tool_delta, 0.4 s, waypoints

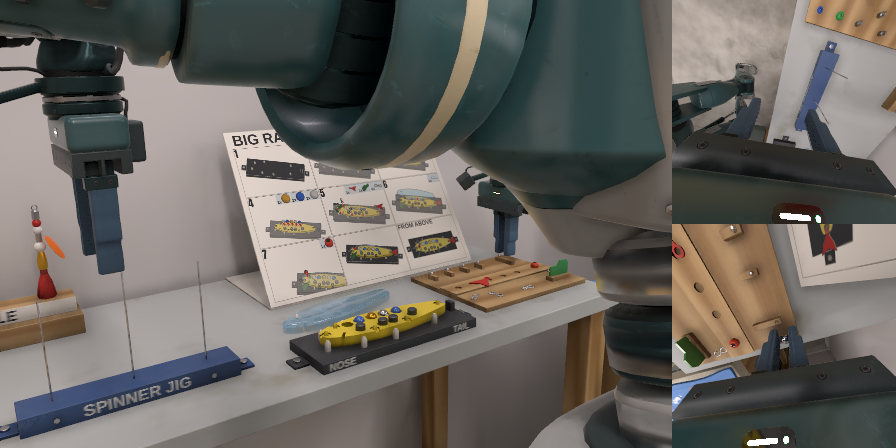R 308 311 1083, 0 100 0, -45 0 89, 13. L -216 140 520, 0 100 0, -53 0 85, 63. Base. Camera 341, -1 23 97, 100 3 0

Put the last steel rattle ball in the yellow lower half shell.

R541484459500500504496 L500500500 B500500500
